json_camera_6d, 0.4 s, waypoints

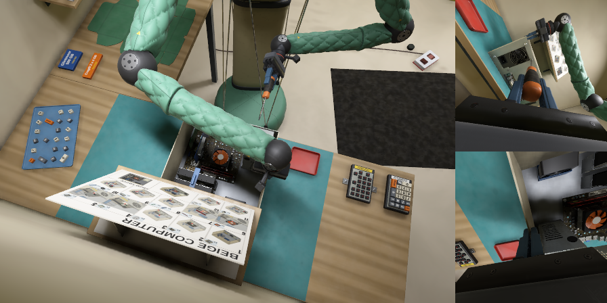R 142 85 1012, 1 36 93, -96 -26 11, 3. L 167 -270 1154, -29 89 -35, -53 -45 -71, 29. Base. Camera 1138, -1 -36 -93
{"right": {"position": [0.142, 0.085, 1.012], "rotation": [-0.287, 0.895, -0.342, -0.958, -0.265, 0.112], "gripper": 0.003}, "left": {"position": [0.167, -0.270, 1.154], "rotation": [0.793, 0.023, -0.608, -0.535, -0.451, -0.714], "gripper": 0.029}, "base": [0.000, 0.000, 0.000]}

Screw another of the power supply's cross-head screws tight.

{"right": {"position": [0.141, 0.084, 1.012], "rotation": [-0.287, 0.896, -0.340, -0.958, -0.265, 0.109], "gripper": 0.000}, "left": {"position": [0.162, -0.260, 1.151], "rotation": [0.880, 0.106, -0.462, -0.375, -0.441, -0.815], "gripper": 0.000}, "base": [0.000, 0.000, 0.000]}
